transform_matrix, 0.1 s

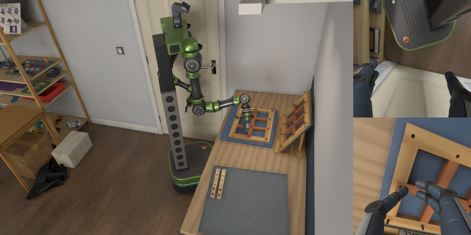R 408 -380 871, -1 4 -100, 10 99 4, 13, tips 0 -16 146, 12 15 147, -12 14 146. L 90 215 684, 7 -3 -100, -92 39 -7, 126, tips 0 75 145, 12 -74 147, -12 -74 147. Base. Camera -142 -1860 2205, 2 80 -60, 98 -13 -13
right matrix: -0.995 0.097 -0.008 0.408 0.097 0.995 0.037 -0.380 0.012 0.036 -0.999 0.871; gripper: 0.013; thumb: 0.000 -0.016 0.146; index: 0.012 0.015 0.147; middle: -0.012 0.014 0.146
left matrix: -0.389 -0.919 0.069 0.090 -0.921 0.388 -0.029 0.215 0.000 -0.074 -0.997 0.684; gripper: 0.126; thumb: 0.000 0.075 0.145; index: 0.012 -0.074 0.147; middle: -0.012 -0.074 0.147
base: 0.000 0.000 0.000

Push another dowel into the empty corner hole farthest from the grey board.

right matrix: -0.986 0.166 -0.012 0.362 0.166 0.986 0.027 -0.447 0.016 0.025 -1.000 0.871; middle: -0.012 0.013 0.146
left matrix: -0.389 -0.919 0.068 0.090 -0.921 0.388 -0.028 0.216 -0.001 -0.074 -0.997 0.684
